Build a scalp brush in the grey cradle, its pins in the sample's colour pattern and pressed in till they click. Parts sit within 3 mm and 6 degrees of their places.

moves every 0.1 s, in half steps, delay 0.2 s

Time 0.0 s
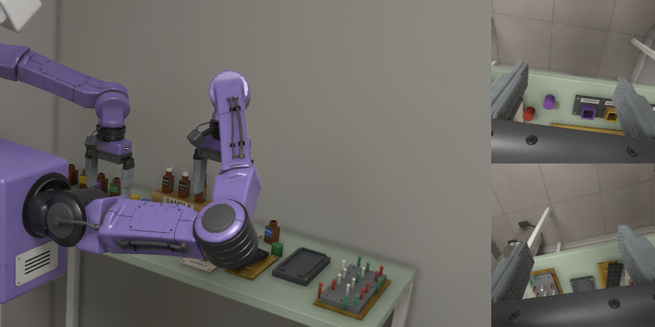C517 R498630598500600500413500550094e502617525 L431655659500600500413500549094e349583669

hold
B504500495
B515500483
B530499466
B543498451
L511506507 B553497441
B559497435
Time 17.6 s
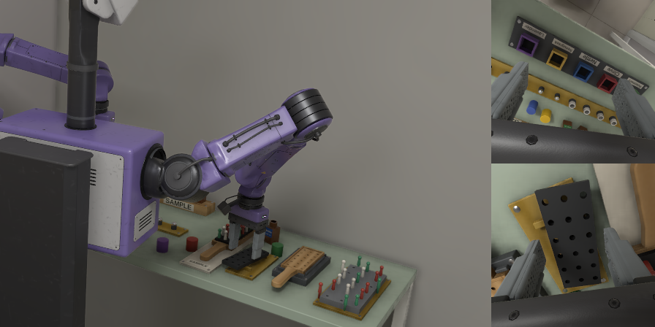C517 R517699684500600500421500562066e539588625 L412654710500600500402500517094e329584705

R500522500
R500522500
R500516500
hold
hold
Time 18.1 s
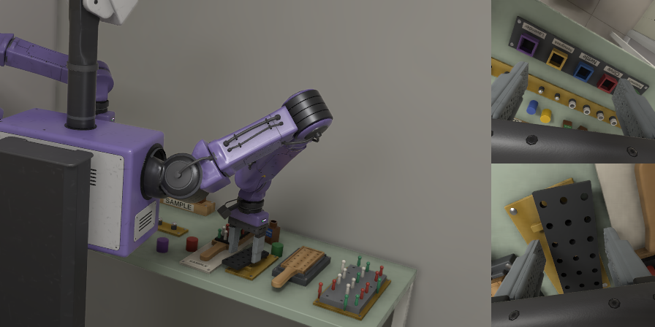C517 R518702684500600500421500562066e540589628 L412654710500600500401500517094e329584705

hold
R500500500500500500460
R500500500500500500460
R500500500500500500460
R500500500500500500490
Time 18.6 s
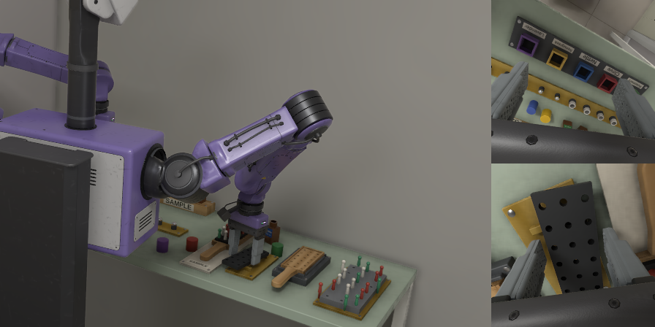C517 R518703684500600500421500562052e540589629 L412654710500600500401500517094e329584705

R500500500500500500490
R500500500500500500490
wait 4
R501484498
R502468499e497490474
R523454500501498498500e499492458
R547452502500494500500
R581464505500490500500
R606484506500486500500e518528455
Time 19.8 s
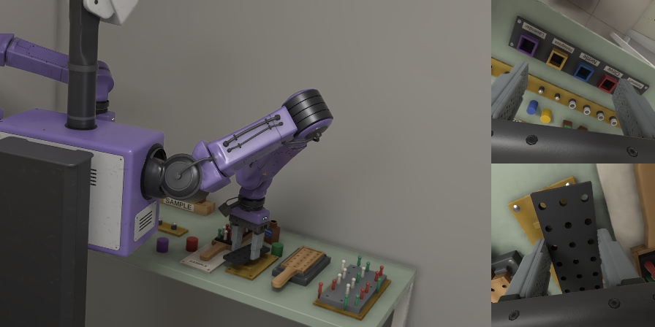C517 R519699684500600500421500562052e540588625 L412654710500600500402500517094e329584705

R622496508498484499500e522540464
R625502506499482498500
R618504507499482498500e514528493
R606508506501484498500e510518503
R576516504
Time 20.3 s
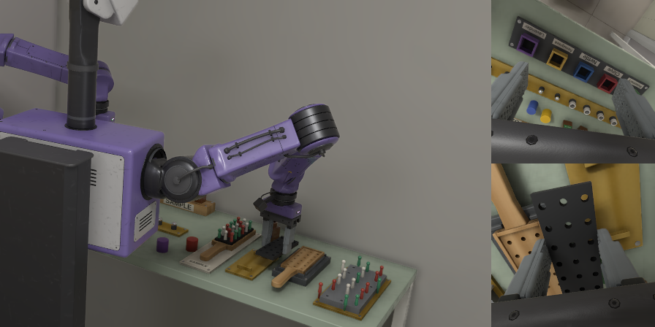C517 R540695685499600500415499553052e543594615 L412654710500600500402500517094e329585704

R545524502501494498500
R518520503
hold
hold
hold
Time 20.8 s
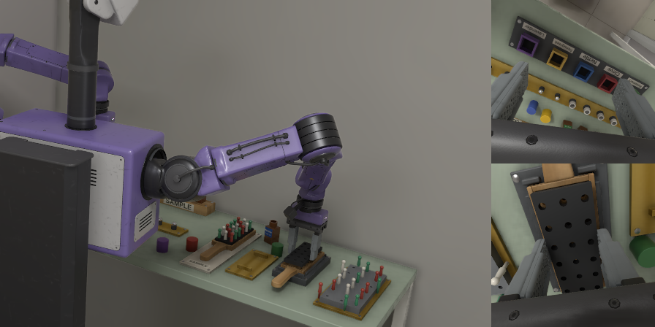C517 R556698686500600500411500547052e545598616 L412654710500600500401500517094e329584704

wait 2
R500504500
R500508500
R500510500
R500510500
hold
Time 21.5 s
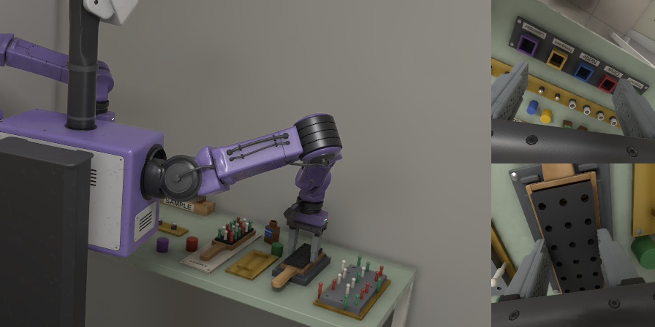C517 R556699686500600500411500546052e545598617 L412654710500600500402500517094e329584704

R499508498
hold
hold
R499504496
hold
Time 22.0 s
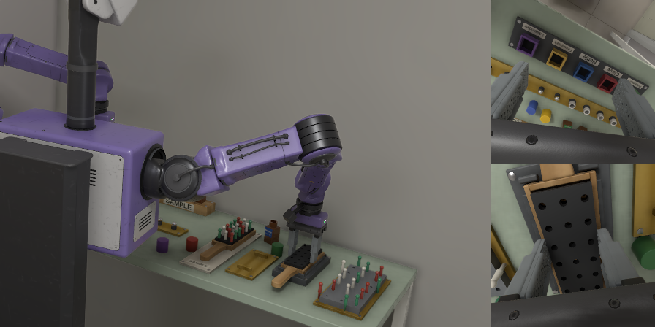C517 R556700686501600501412500547052e545598616 L412654710500600500402500517094e329584704

R498502493
R496502491
hold
hold
R497504495
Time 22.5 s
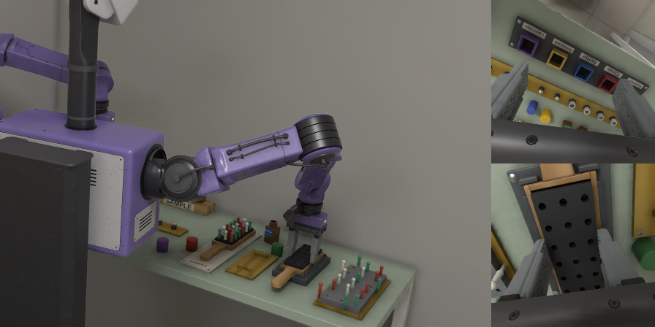C517 R556700686500600501412500547052e545598616 L412654710500600500401500517094e329584704

R499506498
hold
R500506500
hold
hold
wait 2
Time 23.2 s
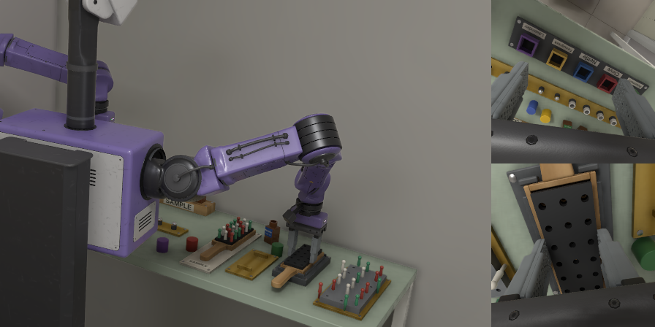C517 R556700686501600501412500547052e545598616 L412653710500600500402500517094e329584704

R501504498
R499502496
R500502494
hold
R498504493
R499504496
R499506498
R501506498
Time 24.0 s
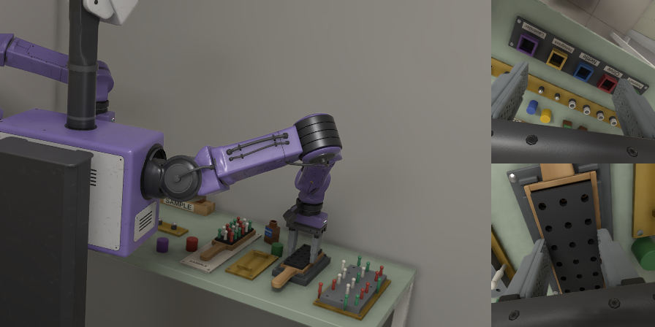C517 R556700686501600501411500547052e545598616 L412654710500600500401500517094e329584704

R500506500
hold
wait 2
R502500501e502504499
R502496501
R502498501
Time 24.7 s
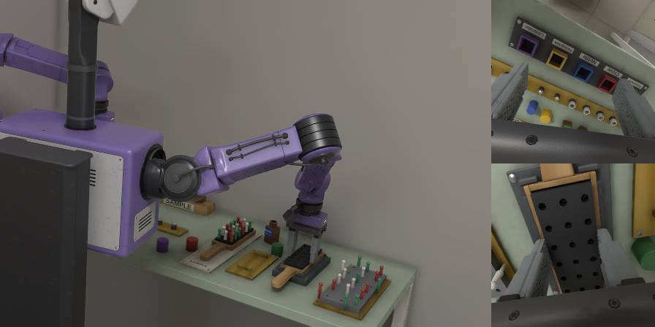C517 R556700686500600501412500547052e545598616 L412653710500600500402500517094e329584704

R501504498
hold
R497504495
R499504496
R503504497
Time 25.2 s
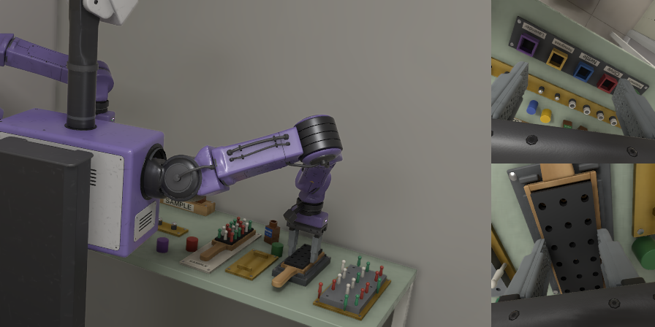C517 R556700686500600501412500547052e546599616 L412653710500600500401500517094e329584704

R504502499
R504502501
R501502502
R501504504
R499504504
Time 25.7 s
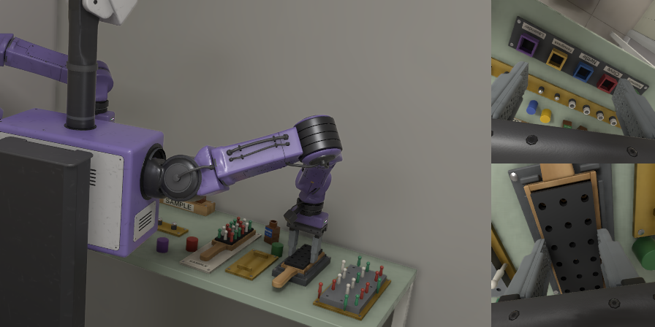C517 R556700686500600501411500546052e546599616 L412654710500600500401500517094e329584704

R497504503
R495504503
R496504501
R496504499
R497504497
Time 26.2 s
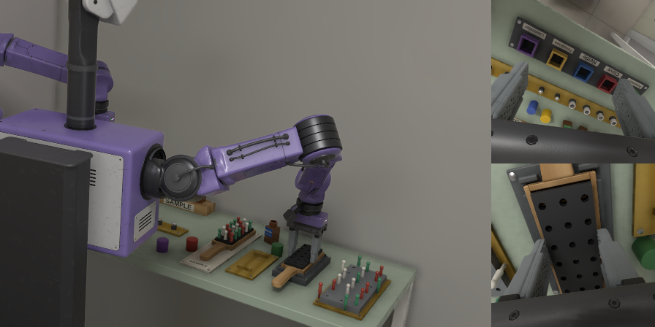C517 R556700686500600501412500547052e546598617 L412653710500600500402500517094e329584705

R497504495
hold
R499504496
R501506498
hold
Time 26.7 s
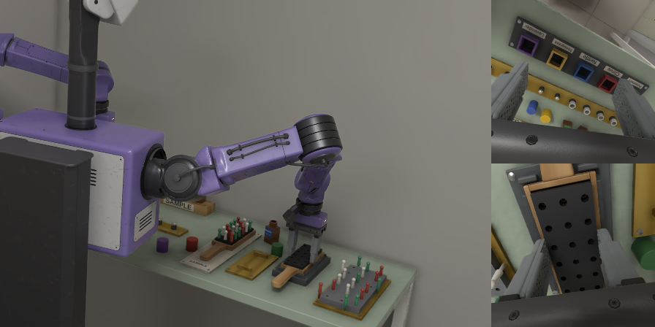C517 R556700686501600501411500546052e545598616 L412654710500600500401500517094e329584704

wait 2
R501504498
R499504496
R498502493
R498502491
hold
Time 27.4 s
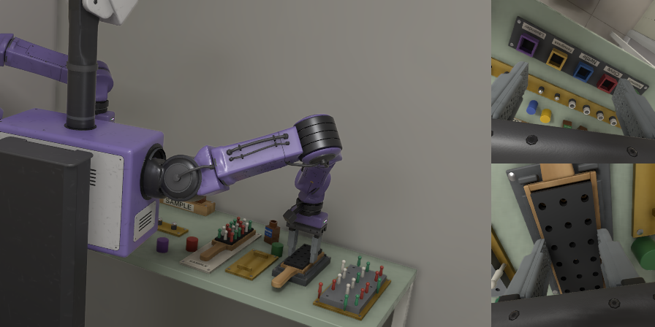C517 R556700686500600501411500546052e546598616 L412654710500600500401500517094e329584704

hold
R499504496
R499506498
R500506500
hold
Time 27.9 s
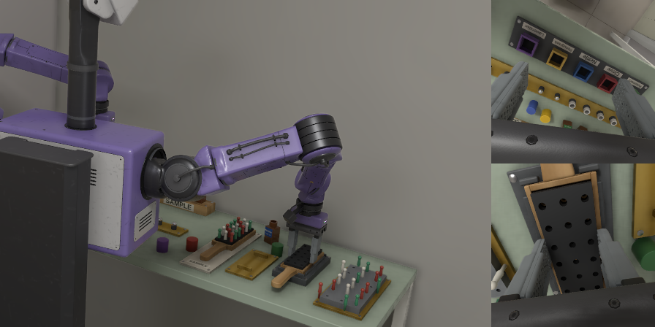C517 R556700686500600501411500547052e545598616 L412654710500600500401500517094e329584704

hold
hold
R502500501
R502496501
R502498501e502504501
R500502500
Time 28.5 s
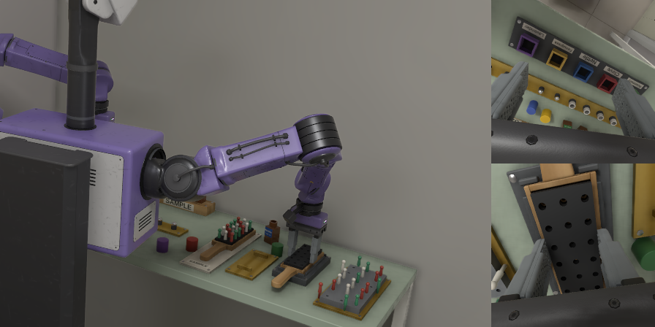C517 R556700686500600501411500547052e545598616 L412654710500600500402500517094e329584705

R497504497
R497504495
R501504496
hold
R504502499
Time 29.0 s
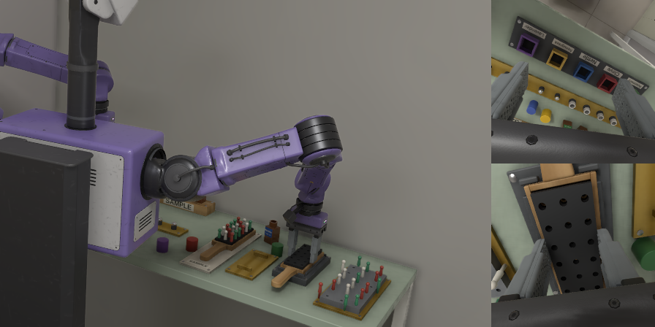C517 R556700686500600501411500547052e546599616 L412653710500600500401500517094e329584704

R504502501
R503504503
R501504502
R499504504
R497504503
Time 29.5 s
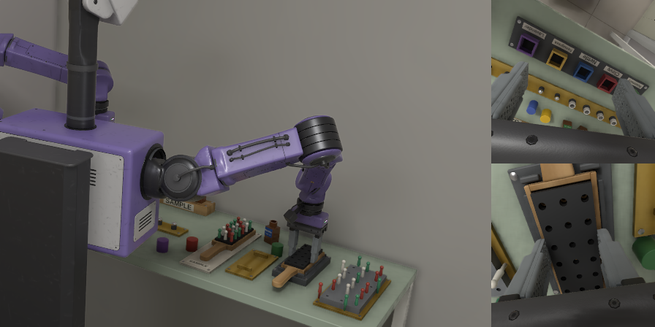C517 R556700686500600501411500546052e546599616 L412653710500600500402500517094e329584704

hold
R496504501
R496502499
R497502497
R497502495
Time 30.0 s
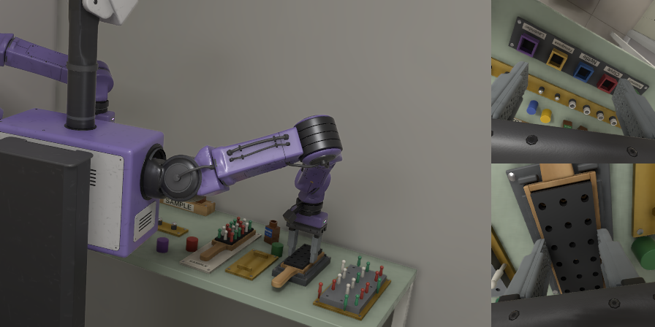C517 R556700686501600501412500547052e546599616 L412653710500600500402500517094e329584705

R497504495
R499504498
R500506500
hold
hold
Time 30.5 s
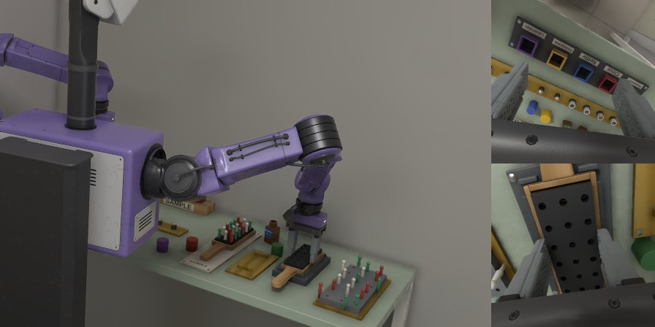C517 R556700686501600501411500546052e546598616 L412653710500600500401500517094e329584704

hold
R499504498
R498502493
R496502491
R495502488
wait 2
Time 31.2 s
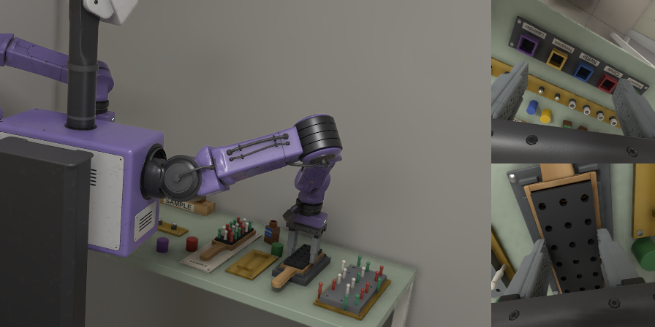C517 R556700686501600501411500547052e545598616 L412654710500600500401500517094e329584704

R497504495
R499506498
R500506500
R501506502
hold
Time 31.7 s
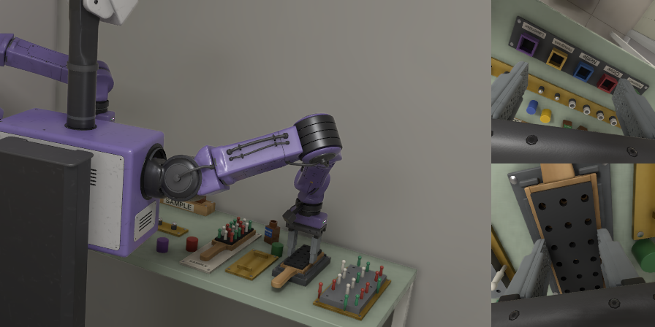C517 R555700685500600500411500546052e545598616 L412654710500600500401500517094e329584704

hold
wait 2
R500502500
R500500500500500500510
R500500500500500500508
hold
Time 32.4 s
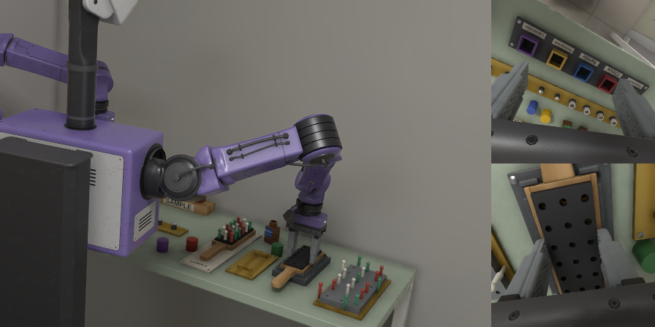C517 R555700686500600500411500547052e546598617 L412654710500600500402500517094e329584705

hold
hold
R501494504
R504490507e501502496
R506486510
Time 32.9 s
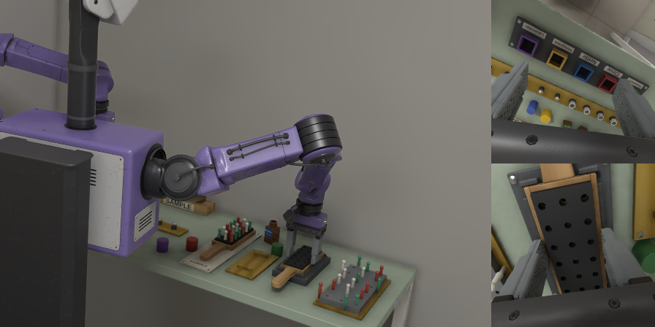C517 R555700686500600500411500546060e546598617 L412653710500600500401500517094e329584704

R504486507
R503490505
hold
hold
hold
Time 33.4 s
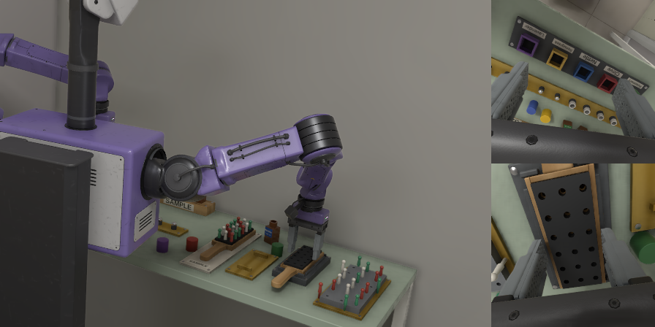C517 R556698687500600500411500546060e546598617 L412654710500600500401500517094e329584704

R500500500500500500464
hold
hold
hold
R500504500
R500510500
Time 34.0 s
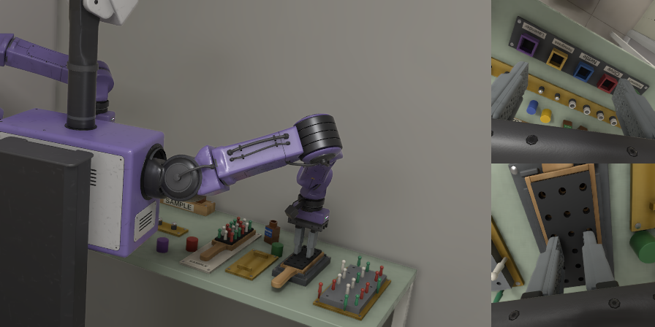C517 R556698687500600500411500546024e545598617 L412654710500600500401500517094e329584704

R500518500
R500522500
R500526500
R500532500
R500536500
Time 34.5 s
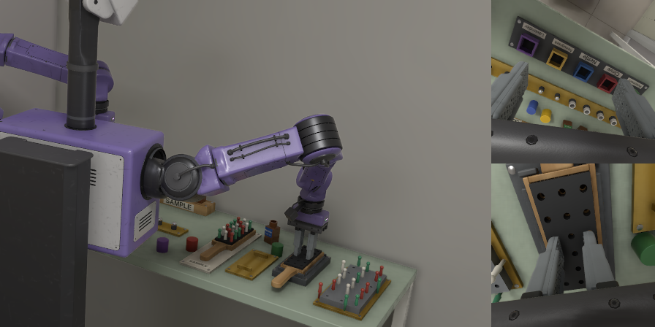C517 R556699687500600500411500546024e546599618 L412653710500600500402500517094e329584704

hold
hold
R501536498
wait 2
R501518498e503508495
R501498498e499498487
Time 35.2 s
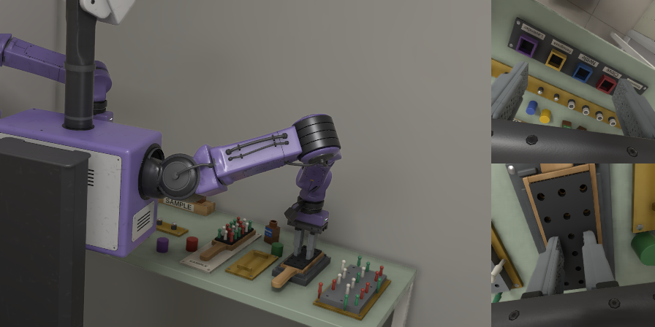C517 R556699687500600500411500546024e546599619 L411653710500600500402500517094e329584705

R503466497500502500500e491482479
R505436489500506500500e479456478
R515434469500518500500e468436481
R522460448500532500497e455422496
R534488437500542500500e449420511
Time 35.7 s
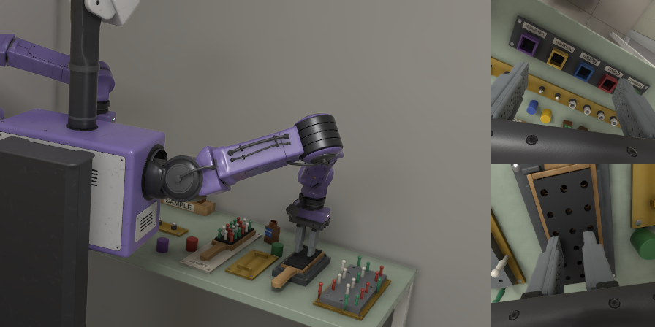C517 R557695687500600500412500547024e545596616 L412654711500600500401500517094e329585704

R543500433500548500500e449428521
R546502429500548500500e455440521
R544500429500548500500e462456517
R542500428500548500500e470468513
R540500428500548500497e477476508
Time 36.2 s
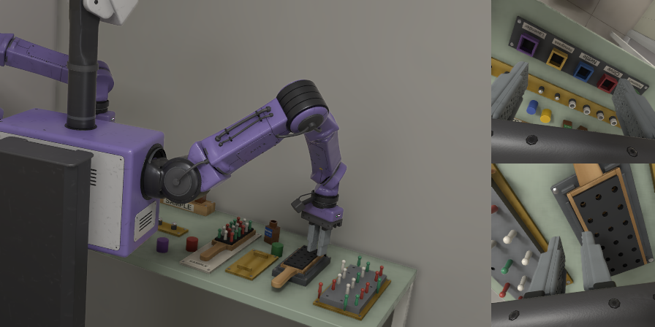C517 R564690674500600500430500571021e535581617 L412653711500600500401500517094e329584704

R542502428498548499500e481482509
R542504428498548499500e484484514
R543506425498544499500e489490518
R546508421500538500500e493494517
R551514408500526500500e503504511
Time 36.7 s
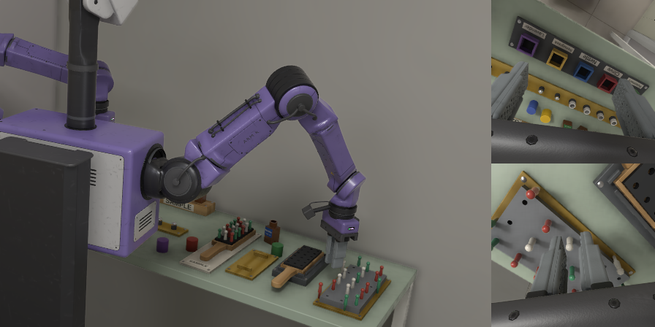C517 R573690658500600500460500592018e529575619 L412654710500600500402500517094e329584704

R557520401e513512506
R550518412e516516502
R538514436e514514504
R521510462e507508504
hold
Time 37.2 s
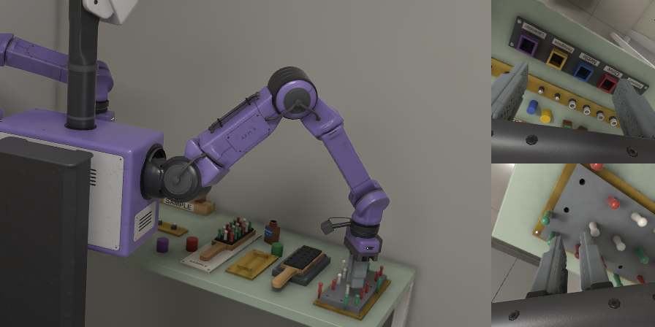C517 R584693639499600500478499597018e530576621 L412653710500600500402500517094e329584704

hold
hold
hold
R499506502
R499512502e503504511
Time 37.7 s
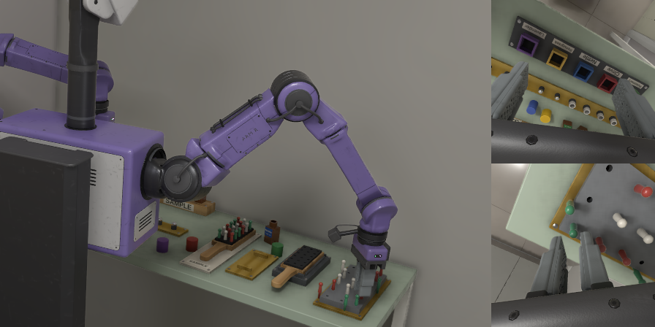C517 R587694634500600500477500597018e532578622 L412654710500600500401500517094e329584704

R498518501e506508518
R498518501e506508518
R498512501
R499506502
hold
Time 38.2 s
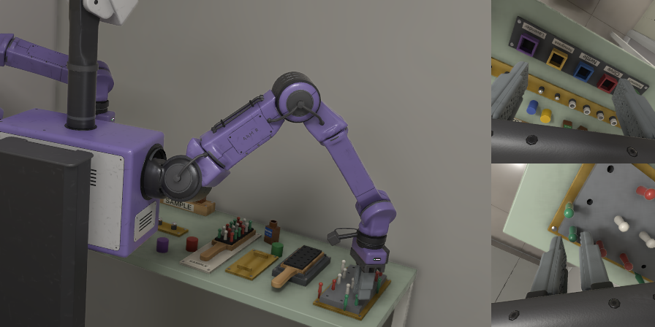C517 R586697634500600500477500597018e532579624 L412654710500600500402500517094e329584704

hold
hold
R500500500500500500482
hold
hold
hold
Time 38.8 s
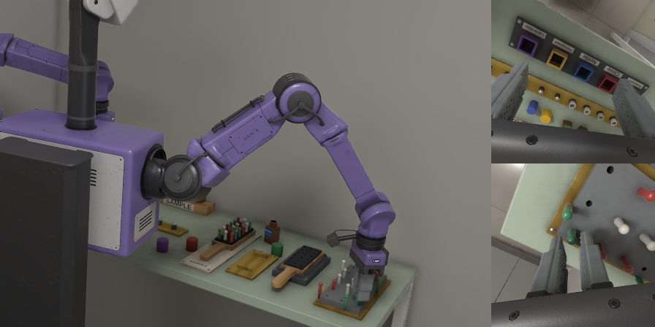C517 R586698635500600500477500597009e533579625 L412654710500600500402500517094e329584704

R500490500
R500474500e484484512
R498448501e468470527
R493420504e449458542
R477416523e434456561
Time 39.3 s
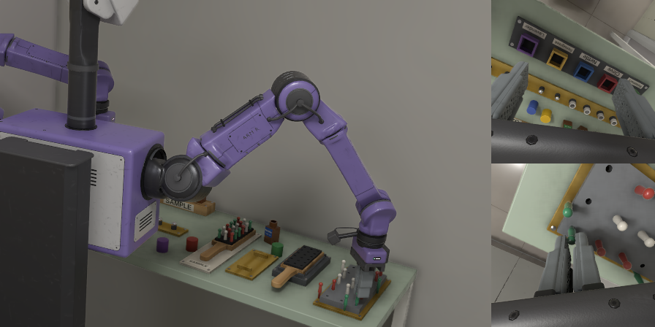C517 R587695635500600500477500597009e532578625 L412653710500600500401500517094e329584704

R451436553e427460572
R426468582
R415490595
R412500598
R410500598
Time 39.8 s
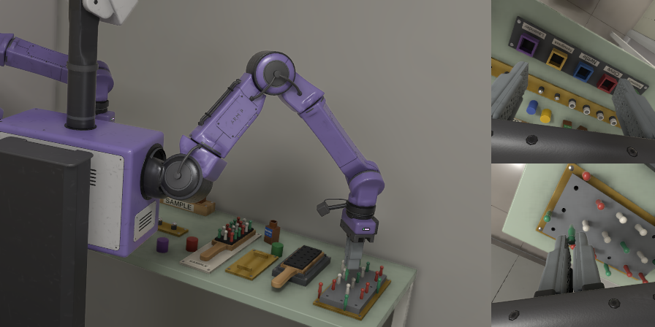C517 R578682644500600500477500597009e519570637 L412654710500600500401500517094e329584704

R410500598
R409500600
R412504597
R417508592
R435516572
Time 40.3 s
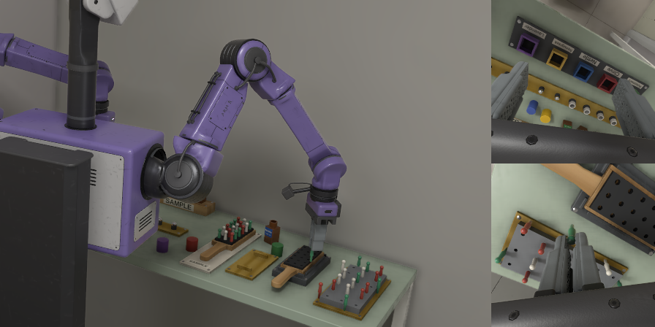C517 R558682666500600500477500597009e505566648 L412654710500600500401500517094e329584705

R459528545
R482528520
R496520507
R499508502
R500502500
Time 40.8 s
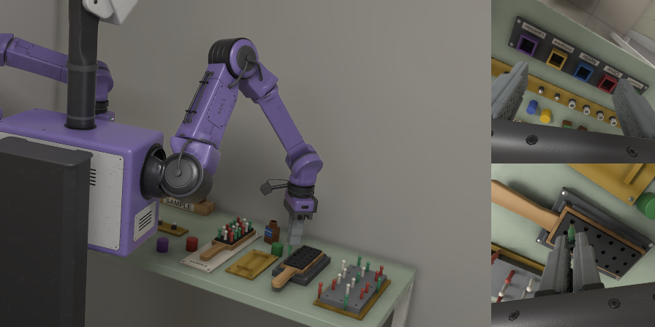C517 R548687678500600500477500597009e498567655 L412654710500600500402500517094e329584704

hold
hold
R500506500
R502514501
R500520500
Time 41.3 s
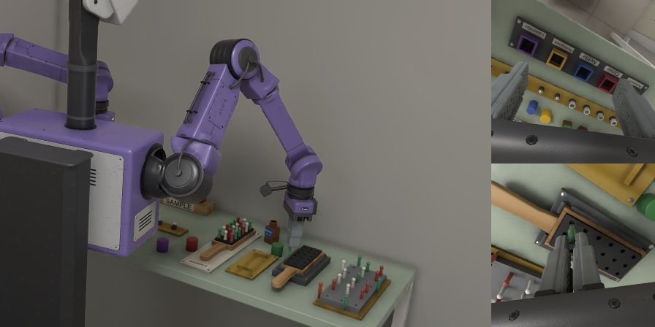C517 R548687678500600500477500597009e499568655 L412654710500600500402500517094e329584705

R500522500
R501524498
R502526499
R502524501
R502522501
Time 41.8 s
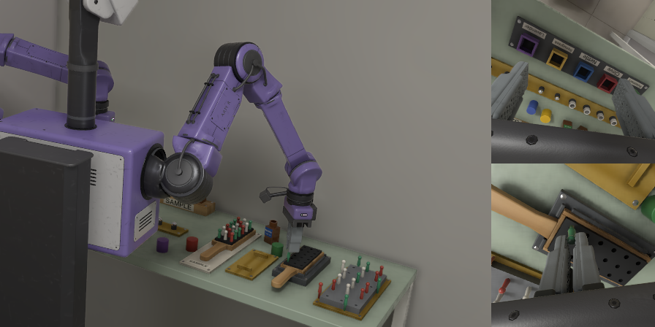C517 R548692678500600500477500597009e501570656 L412654710500600500401500517094e329584705

R500518500
hold
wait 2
R500506500
R498502499500500500510
R498502499500500500507
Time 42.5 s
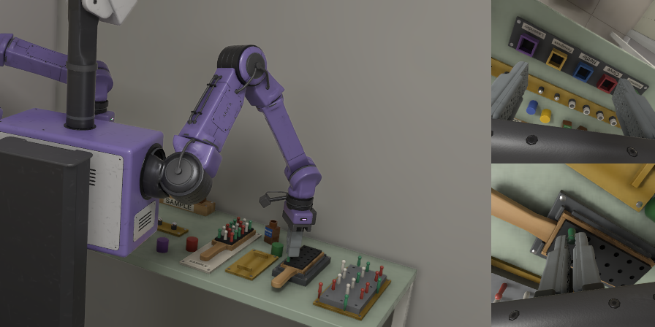C517 R548694678500600500477500597009e504571657 L412654710500600500402500517094e329584705

hold
hold
R500494500
R500482500
R507472496
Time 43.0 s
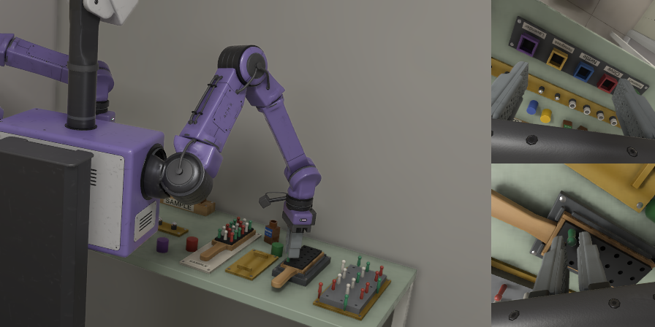C517 R548694678500600500477500597016e503571657 L412654710500600500401500517094e329584704

R532472473500494500500
R559480450500488500503e526494474
R581490429500482500500e549502465
R592498419498480499500e562508461
R596504418499480498500e570514457
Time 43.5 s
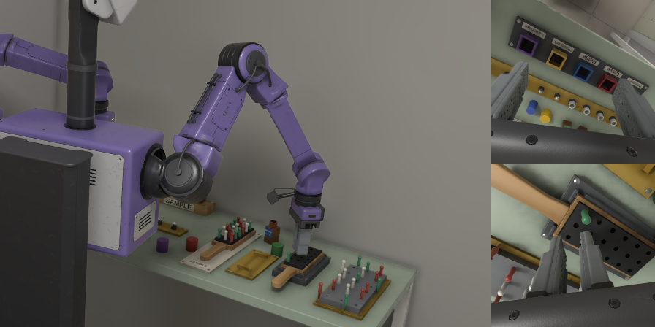C517 R554690673500600500473500596018e504569654 L412654710500600500401500517094e329584705

R596510418499482498500e570520455
R594516420501488498500e569528458
R587520424e566532462
R570520440
R549518457
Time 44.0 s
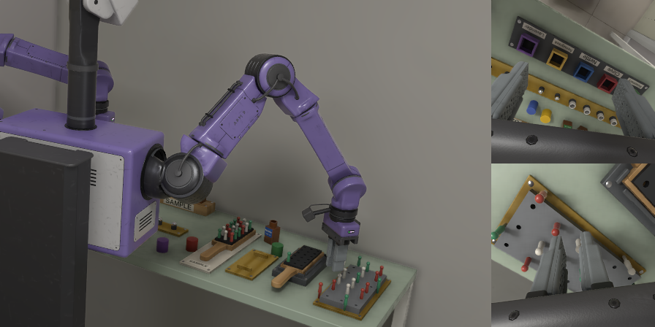C517 R574691655500600500461500592019e519572644 L412654710500600500402500517094e329584704

R527510478
R511504490498500499500
hold
hold
hold
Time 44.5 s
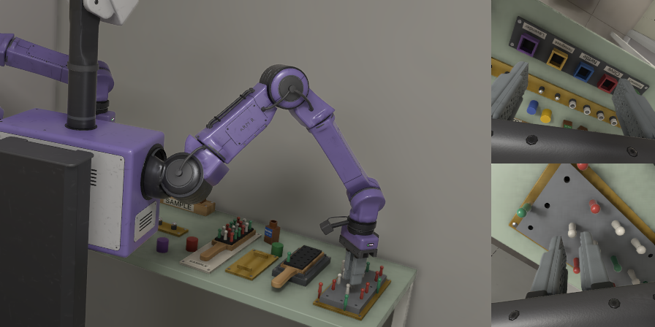C517 R583694648500600500461500592019e526577640 L412654710500600500401500517094e329584704

R500506500
R500514500
R498520499
R500520500
R499514502
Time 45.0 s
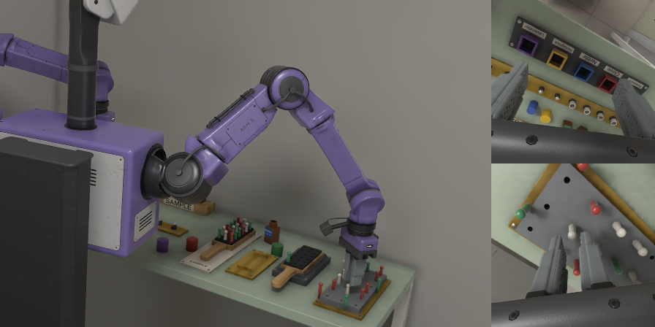C517 R583696648500600500461500592019e527578640 L412654710500600500402500517094e329584705

hold
hold
hold
R498498499500500500481
hold
hold
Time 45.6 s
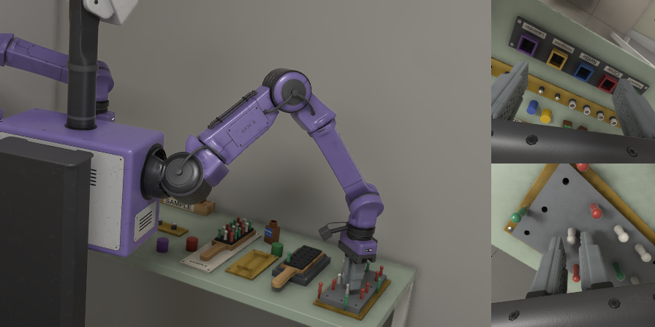C517 R583698648500600500461500592019e528579641 L412654710500600500401500517094e329584704

R500500500
R500492500
R500478500
R500452500
R498424501
R482418514500502500500
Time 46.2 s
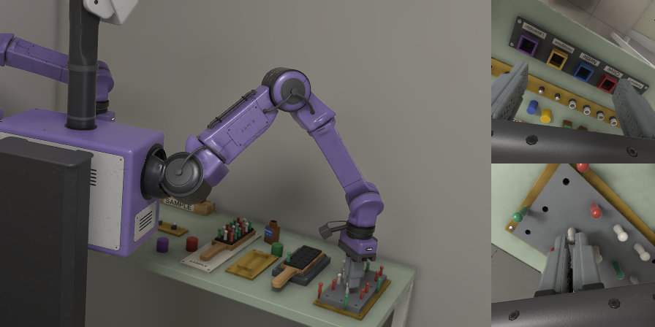C517 R583697648500600500461500592008e528578641 L412654710500600500401500517094e329584705

R455432538500506500500
R430460562500512500500
R413482576499514502500
R407496583499514502500
R405500584499514502500
